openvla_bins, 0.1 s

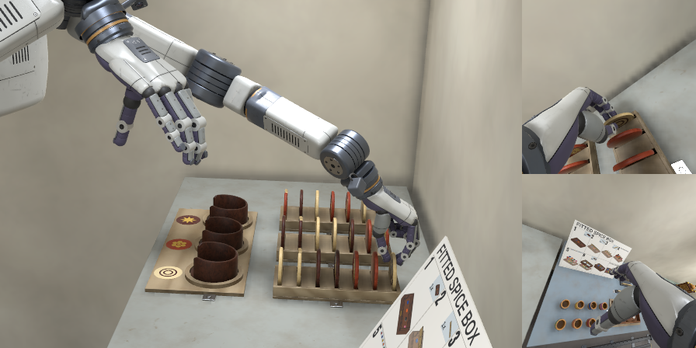R -130 -38 981, -2 94 33, 90 17 -40, 96, tips 15 -12 123, 21 106 124, 4 106 125, -13 107 122, -28 104 102. L 253 156 1470, -3 94 34, -100 -5 5, 9, tips 15 -34 124, 24 -58 126, 6 -58 125, -10 -40 66, -21 -39 59. Base. Camera 1511, 2 -94 -33

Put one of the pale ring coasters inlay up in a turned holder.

128 128 128 128 128 128 255 128 128 128 128 128 128 128 128 128 128 128 128 128 128 128 128 128 128 128 128 128 5 128 127 128 128 130 128 128 131 128 128 128 128 128 128 128 128 128 128
